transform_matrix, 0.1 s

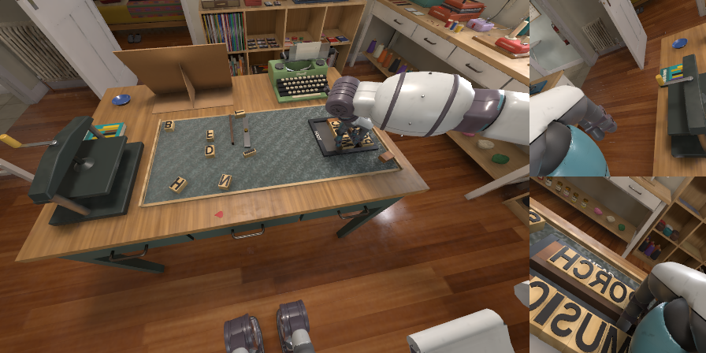R 637 -456 39, 0 0 -100, -6 -100 0, 32, tips 21 22 153, 22 93 155, 9 55 79. L 370 563 395, 0 0 -100, -88 -48 0, 119, tips 22 14 152, 30 -130 154, 6 -130 154. Base. Camera 220 -16 562, 53 -12 -84, -23 -97 0
right matrix: 0.998 -0.062 0.003 0.637 -0.062 -0.998 0.002 -0.456 0.003 -0.002 -1.000 0.039; gripper: 0.032; thumb: 0.021 0.022 0.153; index: 0.022 0.093 0.155; middle: 0.009 0.055 0.079
left matrix: 0.479 -0.878 0.000 0.370 -0.878 -0.479 0.005 0.563 -0.004 -0.002 -1.000 0.395; gripper: 0.119; thumb: 0.022 0.014 0.152; index: 0.030 -0.130 0.154; middle: 0.006 -0.130 0.154
base: 0.000 0.000 0.000

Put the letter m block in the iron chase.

right matrix: 0.998 -0.062 0.005 0.637 -0.062 -0.998 0.003 -0.456 0.005 -0.004 -1.000 0.039; gripper: 0.033; thumb: 0.021 0.021 0.153; index: 0.021 0.094 0.155; middle: 0.009 0.054 0.085
left matrix: 0.479 -0.878 0.000 0.369 -0.878 -0.479 0.005 0.563 -0.004 -0.002 -1.000 0.395
